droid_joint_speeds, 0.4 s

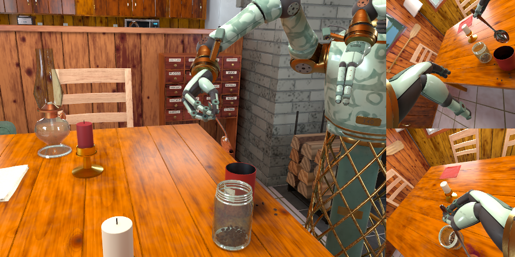R joints 132 5 -41 89 98 -58 -24, 517 -281 264, 39 78 -48, 73 -58 -36, 0, tips 15 35 102, 19 44 105, 3 41 102. L joints 130 0 89 106 92 89 -74, 323 -62 292, 0 0 -100, -100 0 0, 81, tips 13 10 103, 18 -89 104, 3 -89 105. Torso joints 670. Camera 1099 -24 429, -85 -44 -30, -47 88 2

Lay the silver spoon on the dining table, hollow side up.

[-0.47, 0.00, -0.34, -0.27, -0.72, -0.13, 0.30, 1.00, 0.000, 0.000, 0.000, 0.000, 0.000, 0.000, 0.000, 0.000, 0.000, 0.00, 0.00, 0.00, 0.00, 0.00, 0.00, 0.00, 0.00, 0.000, 0.000, 0.000, 0.000, 0.000, 0.000, 0.000, 0.000, 0.000, 0.000]
